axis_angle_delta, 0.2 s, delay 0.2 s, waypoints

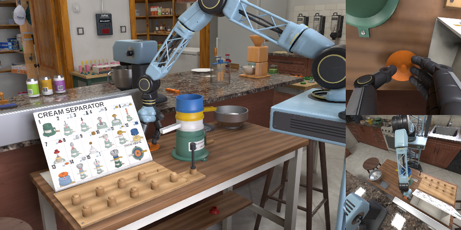R 802 164 24, 1 5 -100, 16 99 5, 34, tips 0 -30 176, 30 28 178, 0 28 178, -30 27 178. Base. Camera -263 1158 573, 65 -71 -28, -74 -67 -3

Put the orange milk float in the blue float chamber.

position: 0.0 0.0 -0.1; rotation: 0.99 -0.04 0.15 0.2; gripper: 1.8; thumb: 0.0 0.8 0.0; index: 0.0 -0.9 0.0; middle: 0.0 -0.7 0.0; ring: 0.0 -0.9 0.0
base: 0.0 0.0 0.0
